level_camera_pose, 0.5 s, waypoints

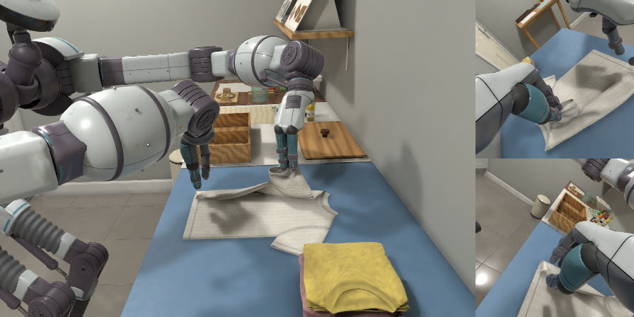R -118 400 892, -1 100 9, 3 -9 100, 25, tips 21 36 153, 30 81 155, 6 81 154. L 104 370 894, 0 100 2, 24 -2 97, 0, tips 21 -48 155, 30 -65 156, 6 -62 155. Base. Camera 479, -2 37 93, 100 5 0
R470600473499600509503491600025t500500500i500500500m500500500 L526593474500600502524498597000t500500500i500500500m500500500 B500500500

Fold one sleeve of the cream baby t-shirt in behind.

Ri500499500m500500499 L527591481499600499522501598000t501484495i499511496m500505497
